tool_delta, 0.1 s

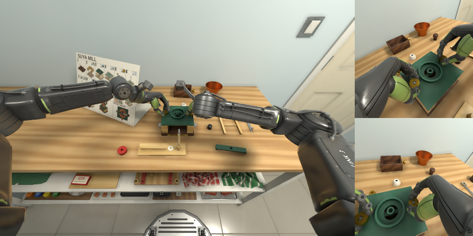R 59 397 432, -38 87 32, 60 -3 80, 14, tips 15 30 123, 22 54 122, 12 64 124, -10 43 56, -22 42 51. L -59 401 429, 43 88 -18, -37 -1 -93, 17, tips 14 -32 123, 24 -62 125, 6 -66 125, -10 -43 56, -22 -42 51. Base. Head 0 46. Camera 499, 0 72 70, 100 0 0

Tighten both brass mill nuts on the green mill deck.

R500499502501499501486t503514496i500497499m494491497r500499500l501499500 L500500501500500500486t502487496i499506498m500507498r500500500l500500500 B500500500 E500500
